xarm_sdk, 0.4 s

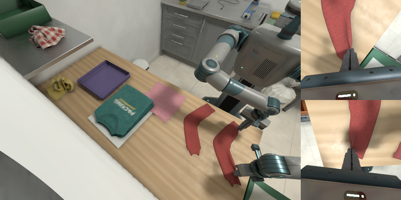R 390 187 29, 0 0 -100, 4 -100 0, 3. L 637 316 27, 0 -1 -100, -80 59 0, 3. Base. Camera 1041 104 839, -34 -45 -82, -79 62 -1
right.set_servo_cartesian([390.1, 186.5, 29.2, -179.8, 0.0, 2.5])
right.set_gripper_position(17)
left.set_servo_cartesian([637.2, 315.7, 27.3, -180.0, -0.4, -126.4])
left.set_gripper_position(19)
base.move(0.0, 0.0, 0.0)

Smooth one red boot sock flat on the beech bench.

right.set_servo_cartesian([399.3, 141.4, 125.8, -179.9, -0.2, 16.3])
right.set_gripper_position(0)
left.set_servo_cartesian([648.4, 267.1, 123.3, -180.2, -0.1, -142.9])
left.set_gripper_position(3)
base.move(0.1, 0.0, 0.0)
